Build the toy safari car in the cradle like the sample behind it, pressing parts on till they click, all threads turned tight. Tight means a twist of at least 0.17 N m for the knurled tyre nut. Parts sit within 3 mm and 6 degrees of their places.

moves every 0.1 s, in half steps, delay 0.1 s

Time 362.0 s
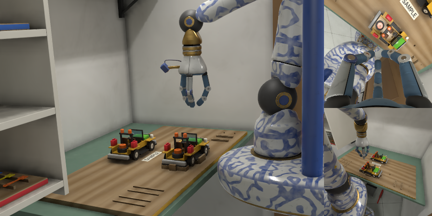C511 R522558574498600501531500595019t500483647i516509647m485509647e598471556

hold
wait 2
Rt500494500i505503500m495503500
Rt500488500i510506500m490506500
Rt500484500i514508500m486508500
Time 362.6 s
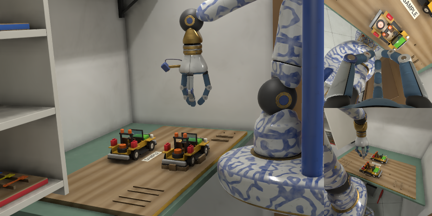C511 R522558574499600501531500595021t500482647i516509647m484509647e599472556

Rt500482500i516509500m484510500
Rt500482500i516510500m483510500
Rt500482500i517510500m483510500
Rt500482500i517510500m483510500
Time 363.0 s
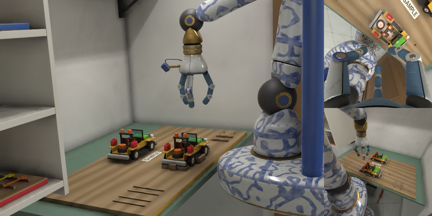C511 R522558574499600501531500595061t500461647i533519647m467519647e599472556

Rt500482500i517510500m483510500
Rt500482500i516509500m483509500
Rt500482499i516509499m484509499
Rt500483499i516509499m484509499
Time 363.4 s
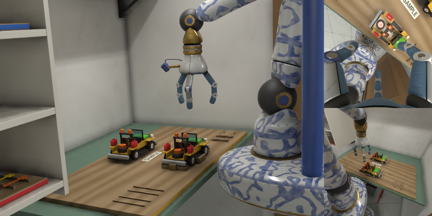C511 R522558574499600501531500595107t500438647i553531647m447531647e599472556

Rt500486499i514508499m487508499
Rt500491500
hold
hold
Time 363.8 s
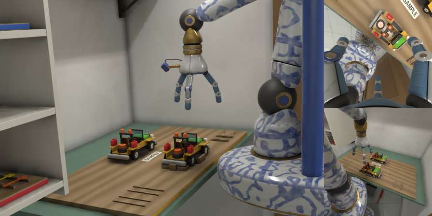C511 R522558574499600501531500595142t500419646i571541646m430541646e599472556

hold
hold
hold
hold
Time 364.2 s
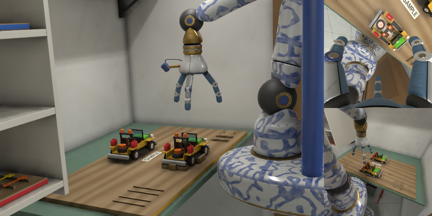C511 R522558574499600501531500595142t500418647i571541646m429541646e599472556

hold
hold
hold
hold
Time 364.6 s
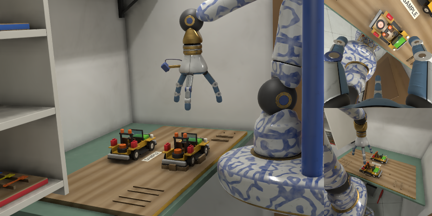C511 R522558574499600501531500595142t500418647i571541646m429541646e599472556

hold
hold
hold
hold
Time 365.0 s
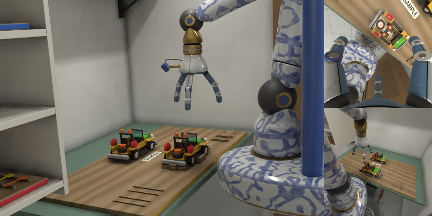C511 R522558574499600501531500595142t500418647i571541646m429541646e599472556

done
